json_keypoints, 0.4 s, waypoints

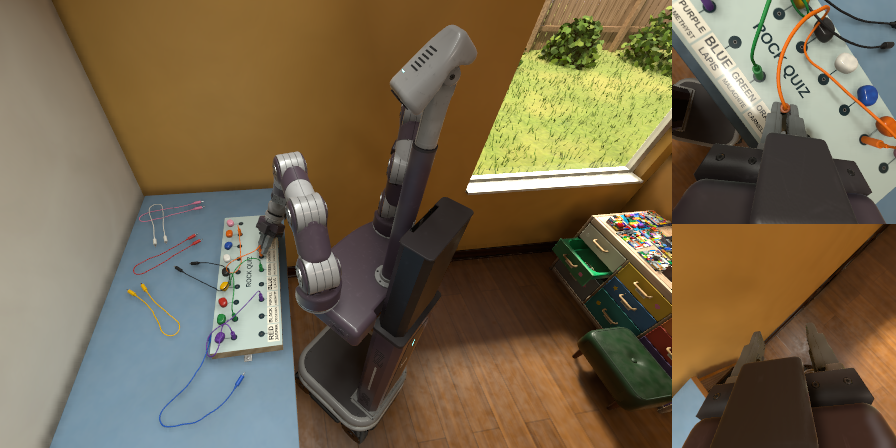R 234 -518 259, 26 -48 -84, -95 -28 -13, 60. L 416 113 74, -4 55 -83, 100 8 0, 12. Base. Camera -296 585 1043, 44 -56 -70, -76 -65 5
{"right": {"points": [203.3, -459.7, 359.4, 272.5, -506.5, 264.3, 196.1, -528.7, 253.6]}, "left": {"points": [421.6, 47.0, 174.4, 432.0, 114.6, 74.5, 400.6, 111.9, 74.4]}, "base": [0.0, 0.0, 0.000]}

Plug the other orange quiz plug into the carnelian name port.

{"right": {"points": [203.5, -459.6, 359.3, 272.7, -506.5, 264.3, 196.2, -528.7, 253.6]}, "left": {"points": [421.6, 47.2, 163.2, 426.0, 113.8, 63.0, 406.1, 112.2, 63.0]}}
